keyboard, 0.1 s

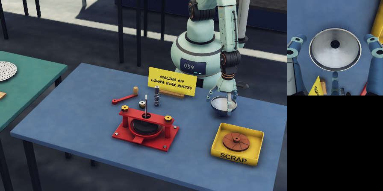R 391 1194 1659, 0 100 1, -78 0 -62, 142, tips 0 -79 146, 69 39 147, -68 40 147. Base. Camera 2047, 0 57 82, 100 0 0

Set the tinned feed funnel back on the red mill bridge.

> x6 thumb 0 6 0 index -4 -3 0 middle 5 -3 0
